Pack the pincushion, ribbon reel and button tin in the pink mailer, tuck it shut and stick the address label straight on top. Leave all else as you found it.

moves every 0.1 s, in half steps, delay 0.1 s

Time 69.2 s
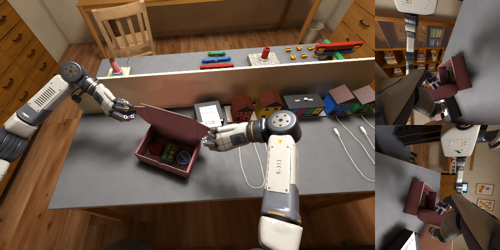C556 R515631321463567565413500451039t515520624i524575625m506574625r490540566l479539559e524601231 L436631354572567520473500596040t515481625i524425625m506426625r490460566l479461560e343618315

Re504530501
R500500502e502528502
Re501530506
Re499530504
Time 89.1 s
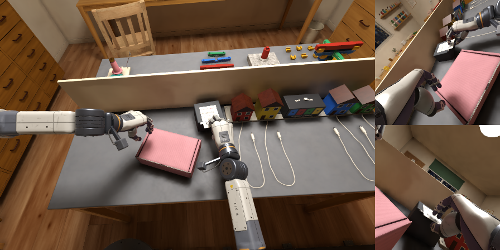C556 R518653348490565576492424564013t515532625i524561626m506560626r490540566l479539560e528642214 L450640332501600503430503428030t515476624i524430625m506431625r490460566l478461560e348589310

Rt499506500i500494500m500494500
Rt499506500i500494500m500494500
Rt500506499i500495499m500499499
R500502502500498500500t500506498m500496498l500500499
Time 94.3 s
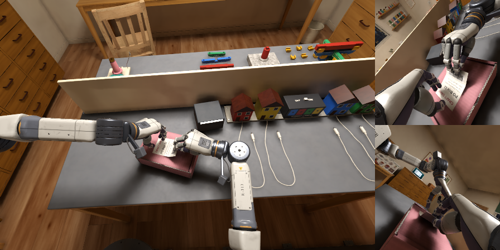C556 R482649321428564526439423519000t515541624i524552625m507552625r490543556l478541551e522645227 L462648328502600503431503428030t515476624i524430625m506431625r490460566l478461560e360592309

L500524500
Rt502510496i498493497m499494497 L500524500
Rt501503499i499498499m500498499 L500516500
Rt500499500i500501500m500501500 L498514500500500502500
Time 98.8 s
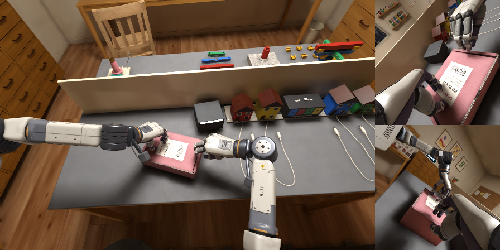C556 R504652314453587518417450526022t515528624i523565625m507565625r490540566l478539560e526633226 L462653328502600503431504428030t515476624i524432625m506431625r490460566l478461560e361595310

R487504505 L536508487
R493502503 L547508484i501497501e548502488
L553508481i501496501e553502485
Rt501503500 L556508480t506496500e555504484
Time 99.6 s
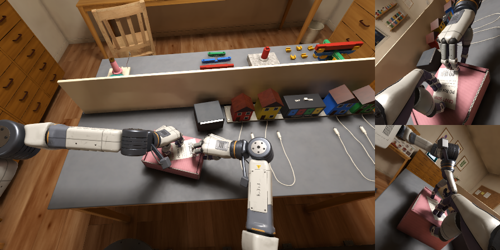C556 R502654314454587518417451526026t514524625i523565625m507565625r490540566l478539560e526634226 L479653322501600503431503428034t513478625i524429626m506431625r490460566l478461560e377598305

R497492503t503509499 L533500491t506505499i500488500m500489500e533532491
R500480502 L518482494t504507499i500486500e517524496
R502468500502500502500t502497499i500513500m500513500 L507470497498498500500t506506499i500486499e504510499
R505458495504500501500t502491499i500515500m500515500 L494468499497494497500t505502500i500497500e493498503
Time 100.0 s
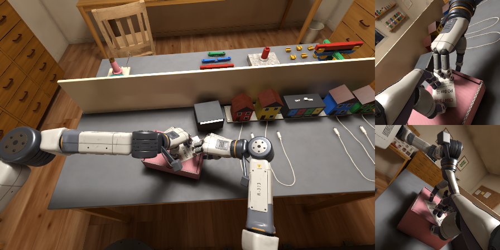C556 R502653315454587518417451526024t515525625i523565625m507565625r490540566l478539560e526634226 L485652320501600503431503428049t516484624i524419626m506422625r490460566l478461560e384604303

R508456490504500501500t501489499 L478468499497492497500t503501500i500503500
R516460483t499491500 L459464501498494498500i500505500
R522458476 L440460503500498498500t498501500i500504500
R525456469 L423456503500504498500t497501500
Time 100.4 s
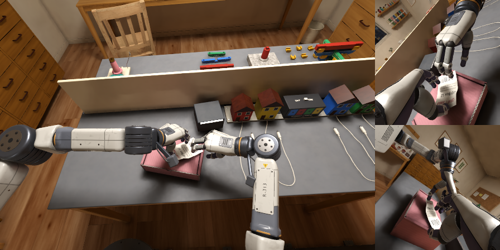C556 R504644313453586519417449525049t516516624i523579625m507580625r490540566l478539560e527631225 L481645320502600501434503425053t521487624i524418625m506420625r490460566l478461560e380602305

R524458466t499499500 L420454501502506500500t496500500
R523464470498500500500 L426456500502504502500t497500501
R519474478 L445464500501502504500t497500501e447476507
R514482485 L461474500501502504500e465478502
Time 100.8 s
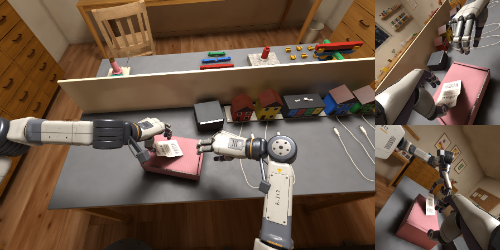C556 R510635305453586519417450525051t515513624i523580625m507580625r490540566l478539560e530626220 L464634321503600503432504427053t516487624i524420625m506420625r490460566l478461560e362597310

R508490490 L478484499
R503496495 L490492500t499499500
hold
L500500500
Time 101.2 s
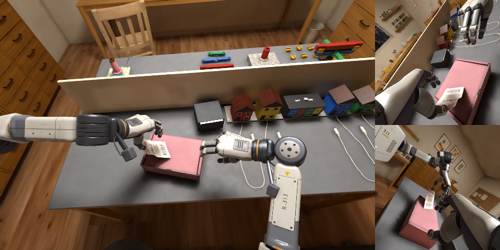C556 R511633304453586519417450526051t515513624i523580625m507580625r490540566l478539560e530626219 L459631321501600503431503428052t515487625i524420625m506420625r490460566l478461560e359595310

hold
hold
hold
hold
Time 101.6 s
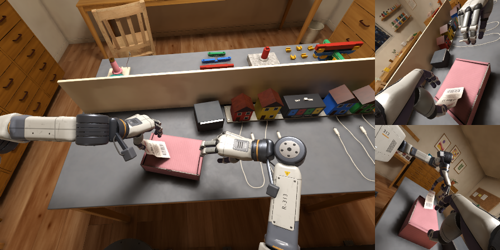C556 R511633304453586519417450526051t515513624i523580625m507580625r490540566l478539560e530626219 L459631321501600503431503428052t514487625i524420625m506420625r490460566l478461560e359595310

R500500500
Lt500500499
hold
hold
hold
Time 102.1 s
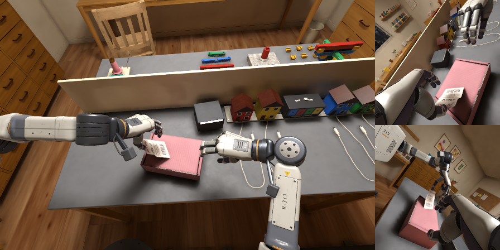C556 R511633304453586519417450526051t515513624i523580625m507580625r490540566l478539560e530626219 L459631321501600503431503428052t515486624i524420625m506420625r490460566l478461560e359595310

L492508500t501500500
L484516498
L480522500
L481524502
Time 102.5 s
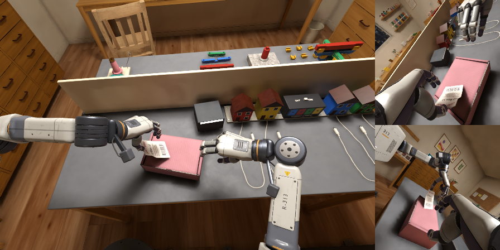C556 R511633304453586519417450526051t515513624i523580625m507580625r490540566l478539560e530626219 L457634320501600503431503428052t515487624i524420625m506420625r490460566l478461560e357596311

L481524504t500500501
L480522508
L481522510
L484522515
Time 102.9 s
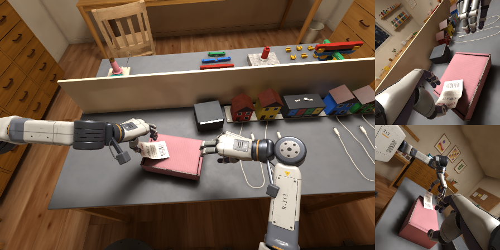C556 R511633304453586519417450526051t515513624i523580625m507580625r490540566l478539560e530626219 L453638322501600503431503428052t515487625i524420625m506420625r490460566l478461560e353599312

L487520520
L491516523
L494514525
L496512528
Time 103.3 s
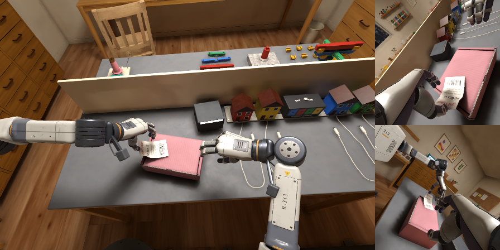C556 R511633304453586519417450526051t515513624i523580625m507580625r490540566l478539560e530626219 L451642326501600503431503428052t515487625i524420625m506420625r490460566l478461560e350601313

L498508526
L499506522t500500499
L501502513e498498500
L501502506t499500499e502492498
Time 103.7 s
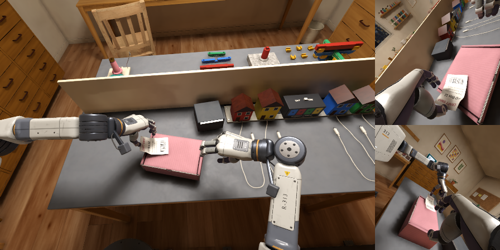C556 R511633304453586519417450526051t515513624i523580625m507580625r490540566l478539560e530626219 L450644331501600503431503428052t515486624i524420625m506420625r490460566l478461560e349603314

Le502494498
hold
hold
L500498500t500500501
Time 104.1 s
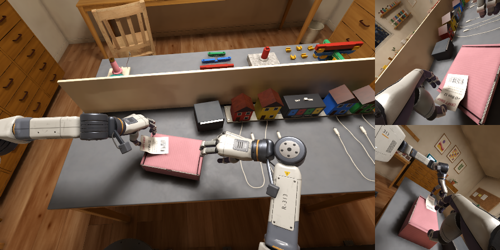C556 R511633304453586519417450526051t515513624i523580625m507580625r490540566l478539560e530626219 L451644331501600503431503428052t514487624i524420625m506420625r490460566l478461560e349602313

hold
hold
hold
L502500498500504500500t501500500
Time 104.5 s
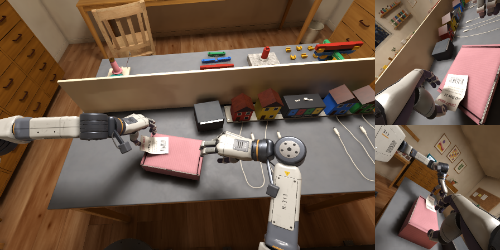C556 R511633304453586519417450526051t515513624i523580625m507580625r490540566l478539560e530626219 L451644331501600503431503428052t514487625i524420625m506420625r490460566l478461560e349602313

L502500498500508500500
L504500499500510500500
L506500499500512500500
L507500495500514500500
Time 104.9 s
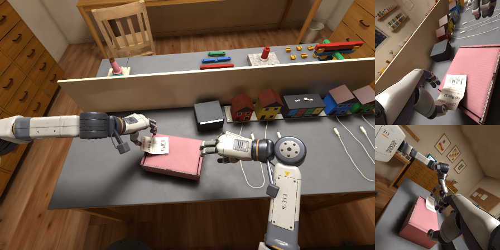C556 R511633304453586519417450526051t515513624i523580625m507580625r490540566l478539560e530626219 L451644331501600503427503432052t515487625i524420625m506420625r490460566l478461560e349603313

L507500495500516500500
L509500496500518500500
L511498496500520500500
L514498493500522500500
